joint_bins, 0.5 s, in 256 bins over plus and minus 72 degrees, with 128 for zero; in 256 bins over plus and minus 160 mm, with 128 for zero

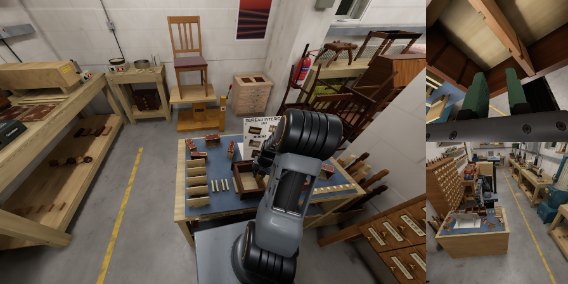R joints 29 25 123 4 38 -1, 378 -163 914, -6 9 -99, -52 -86 -4, 26. Torso joints 531. Base. Head -11 45. Camera 20 151 1562, 70 -14 -70, -19 -98 0

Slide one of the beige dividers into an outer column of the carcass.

101 116 147 145 119 175 70 128 128 128 128 128 128
